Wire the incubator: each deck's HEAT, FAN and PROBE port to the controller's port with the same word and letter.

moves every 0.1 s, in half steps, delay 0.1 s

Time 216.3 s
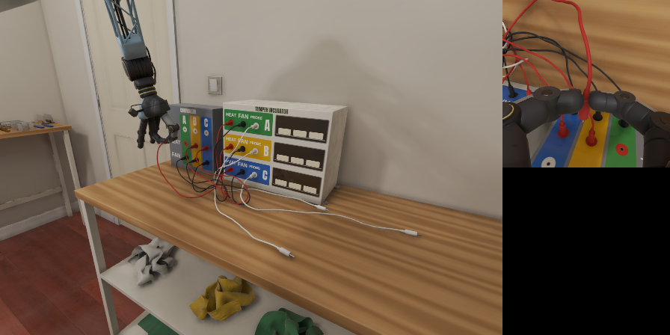C520 R419561481529596500416526547003t500485656i530626655m500512659r470626656e410399412

R481542604
R496538588
R512534573
R520528553
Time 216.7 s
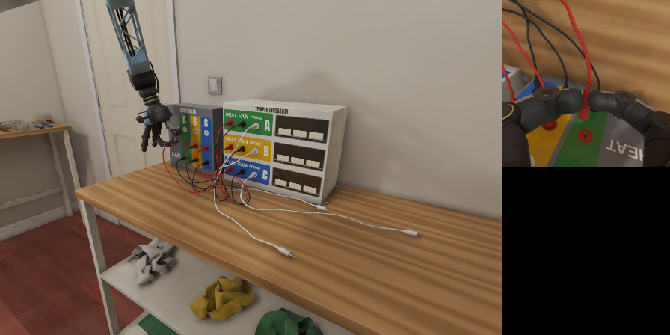C520 R416569501530595501414527544003t500485656i530626655m500512659r470626656e410421418

R519520536
R513510518
hold
hold
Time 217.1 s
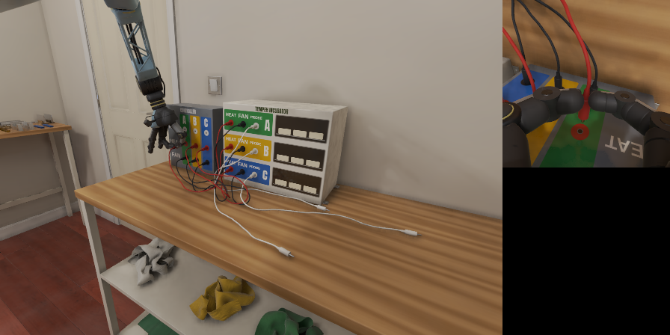C520 R419573508530595502414526544003t500485656i530626655m500512659r470626656e413432419

hold
hold
R507500510
R513498518498500501500
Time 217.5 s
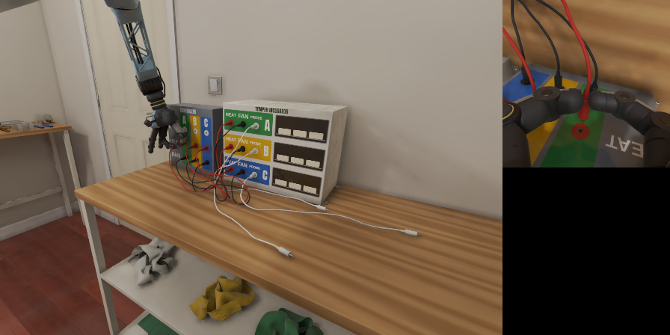C520 R419573508530595503414526544003t500485656i530626655m500512659r470626656e414432419

R514500519
R512500516
R507500512
R507498512502498499500
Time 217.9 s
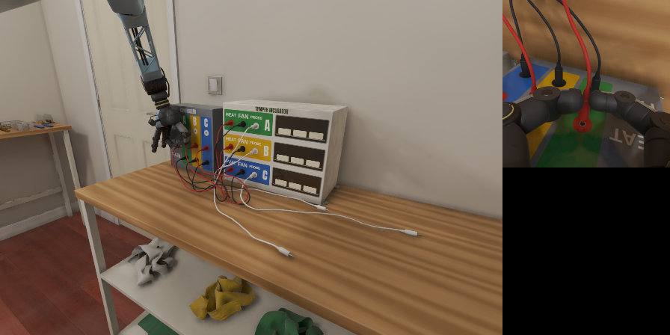C520 R421573512529596502414526544003t500485656i530626655m500512659r470626656e416436420

R506496511505494496500
R504490509509490496500
R503486510510490497500
R501486512506492498500
